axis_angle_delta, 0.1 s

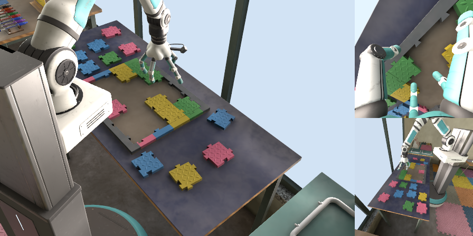R 622 7 65, 1 0 -100, -87 50 -1, 99, tips 0 -57 147, 112 -36 130, 34 46 147, -34 46 147, -109 -36 132. Base. Camera -362 -617 938, 63 34 -70, 50 -86 3

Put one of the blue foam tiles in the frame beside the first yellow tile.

position: -1.2 -6.7 0.1; rotation: -0.01 0.01 -1.00 14.7; gripper: 9.8; thumb: 0.0 0.0 0.0; index: 0.0 0.0 0.0; middle: -0.1 0.0 0.0; ring: 0.0 0.0 0.0; little: -0.4 -0.1 -0.4
base: 0.0 0.0 0.0
